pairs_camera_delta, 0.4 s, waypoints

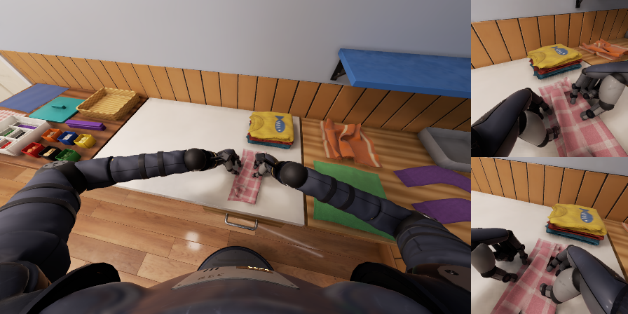R 81 57 646, -48 47 74, 24 -74 63, 14, tips 15 26 125, 15 67 126, 7 43 74, -10 41 66, -21 39 59. L 10 48 659, 50 62 60, -27 77 -58, 14, tips 15 -26 124, 15 -67 126, 7 -43 74, -10 -40 66, -21 -39 60. Base. Head 0 53. Camera 1377, 0 -60 -80

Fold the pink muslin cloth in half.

R: position x=+0 y=+0 z=+0 thumb thumb_x=+0 thumb_y=-1 thumb_z=-1 index index_x=+0 index_y=+0 index_z=-1 middle middle_x=+0 middle_y=+0 middle_z=+0 ring ring_x=+0 ring_y=+0 ring_z=+0 little little_x=+0 little_y=+0 little_z=+0 | L: position x=+0 y=+5 z=+6 grip=+1 thumb thumb_x=+0 thumb_y=+0 thumb_z=+0 index index_x=+0 index_y=+0 index_z=+0 little little_x=+0 little_y=+0 little_z=+0
